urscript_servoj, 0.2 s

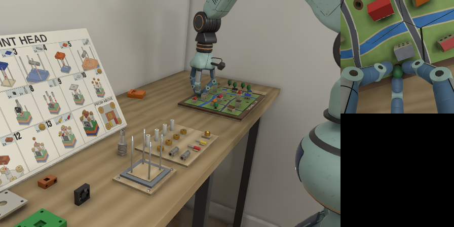R joints 23 37 97 5 39 -67, 465 -208 35, 0 0 -100, 76 65 0, 17, tips 0 -16 146, 15 8 146, -14 8 146. Torso joints 269. Base. Camera 10 850 380, 45 -82 -36, -86 -50 7
servoj([0.4035, 0.6491, 1.6873, 0.0929, 0.6788, -1.1752])
rq_move(225)
set_thumb([0.000, -0.016, 0.146])
set_index([0.015, 0.008, 0.146])
set_middle([-0.014, 0.008, 0.146])
set_torso([0.269])
set_base([0.000, 0.000, 0.0000])

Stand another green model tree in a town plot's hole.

rq_move(209)
set_thumb([0.000, -0.021, 0.146])
set_index([0.018, 0.010, 0.146])
set_middle([-0.018, 0.010, 0.146])
